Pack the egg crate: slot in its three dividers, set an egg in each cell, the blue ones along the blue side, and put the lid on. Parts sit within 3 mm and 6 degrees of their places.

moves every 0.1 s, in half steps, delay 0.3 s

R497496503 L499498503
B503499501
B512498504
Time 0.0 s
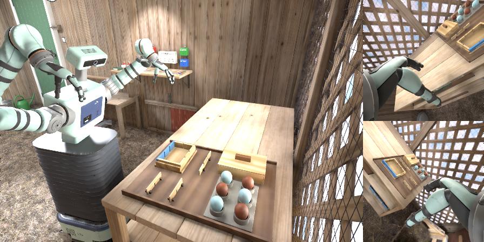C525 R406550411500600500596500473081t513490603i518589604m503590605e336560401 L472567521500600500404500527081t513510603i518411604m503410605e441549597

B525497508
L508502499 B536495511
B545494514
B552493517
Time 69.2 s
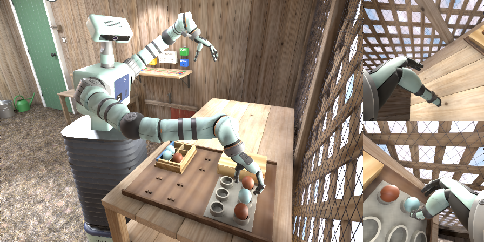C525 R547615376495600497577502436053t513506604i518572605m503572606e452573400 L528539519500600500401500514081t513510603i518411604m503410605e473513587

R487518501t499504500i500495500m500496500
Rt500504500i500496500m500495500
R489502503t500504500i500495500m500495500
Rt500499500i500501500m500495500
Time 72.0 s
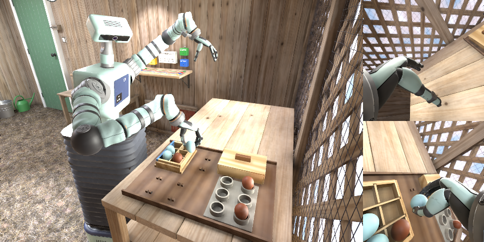C525 R503610435500600496599501514033t513516604i518561605m503562605e421576380 L528539519500600500401500514081t513510603i518411604m503410605e473513587

R463516542
R479518521
R489512506
hold
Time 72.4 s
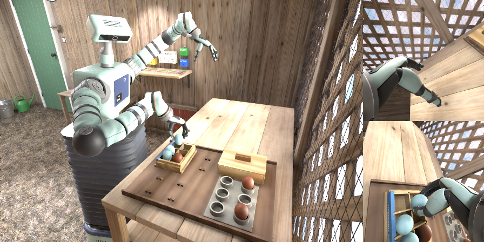C525 R491611452501600496594500534033t513516604i518561605m503562605e422578381 L528539519500600500401500514081t513510603i518411604m503410605e473513587

hold
hold
hold
hold
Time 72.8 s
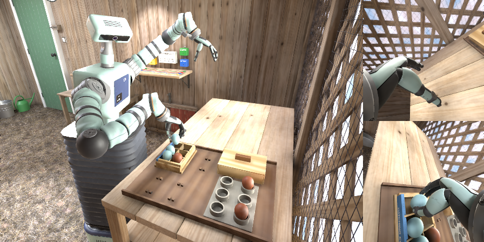C525 R488613455501600497594500535033t513516604i518561605m503562605e423580382 L528539519500600500401500514081t513510603i518411604m503410605e473513587

R496502490
hold
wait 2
R499510493510500499500
R499520490520500497500
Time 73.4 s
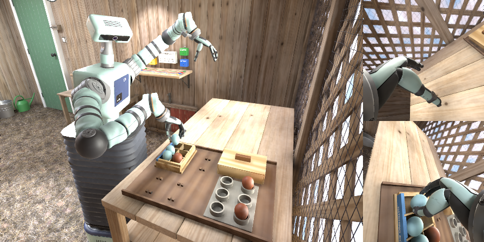C525 R488613455501600497594501535033t513516604i518561605m503562605e423580382 L528539519500600500401500514081t513510603i518411604m503410605e473513587

R497530489516500499500
R497536492
R497530494
R497518494
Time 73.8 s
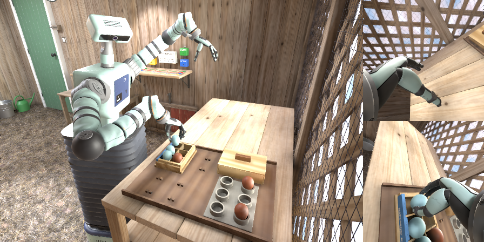C525 R488615455501600501594499535033t513516604i518561605m503562605e419582381 L528540520500600500401500514081t513510603i518411604m503410605e473513587

hold
R497504494
hold
hold
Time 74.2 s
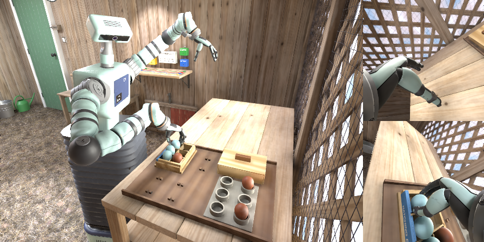C525 R488621454501600506594497535033t513516604i518561605m503562605e417585381 L528539519500600500401500514081t513510603i518411604m503410605e473513587

hold
R497504494t499505499i500497499
Rt500502500i500499500m500499500
R496504496t500499500i500501500m500501500
Ri500502500m500502500
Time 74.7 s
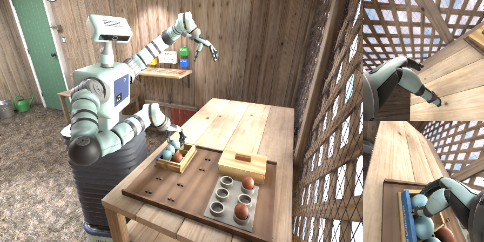C525 R489621454501600506594497535033t513516604i518561605m503562605e417586381 L528539519500600500401500514081t513510603i518411604m503410605e473513587

R497504494t500498500i500502500m500502500
R497502494t500498500i500503500m500503500
R497490494t500494500i500506500m500506500
R500474492t500494500i500508500m500507500
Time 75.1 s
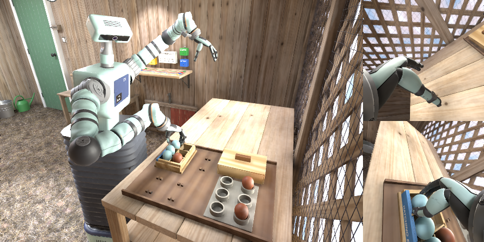C525 R488621454501600506594497535036t512514604i518562605m503563605e417586382 L528539519500600500401500514081t513510603i518411604m503410605e473513587

R511458477501504499500
R530450462500508497500
R551468441500518497500
R568490424500528494500
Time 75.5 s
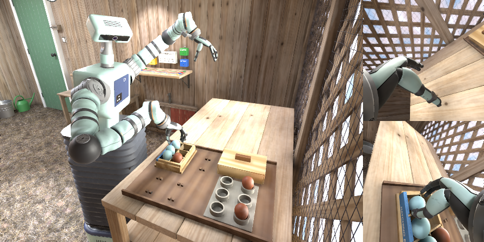C525 R489617454501600506594497535048t512509604i518569605m503570605e418584381 L528539519500600500401500514081t513510603i518411604m503410605e473513587

R575502417499534493500
R577504415497536494500i499501500
R575504417497538494500
R577504418496538493500
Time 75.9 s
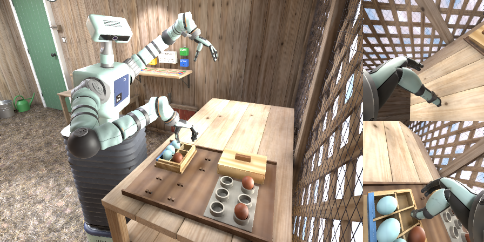C525 R502611441505600505598494520051t512508604i518571605m503571605e419578380 L528539519500600500401500514081t513510603i518411604m503410605e473513587

R577504418494536491500
R577504418496536493500
R577504418494538494500
R575504420494538494500
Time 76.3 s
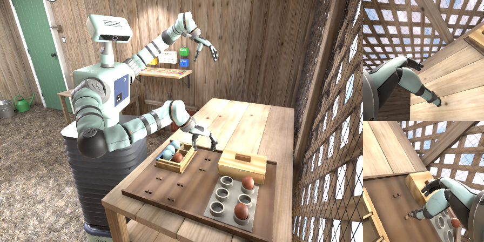C525 R520611424509600501599491493051t512508604i517572605m503571605e424579382 L528539519500600500401500514081t513510603i518411604m503410605e473513587

R575504420494536494500
R574504421493534496500
R565504429493526496500
R554508441496518496500
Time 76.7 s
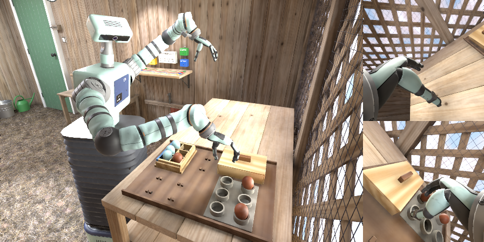C525 R538611406511599495594488467051t512508604i517572605m503571605e435581388 L528539519500600500401500514081t513510603i518411604m503410605e473513587

R530518462
R507526484
R496520496
hold
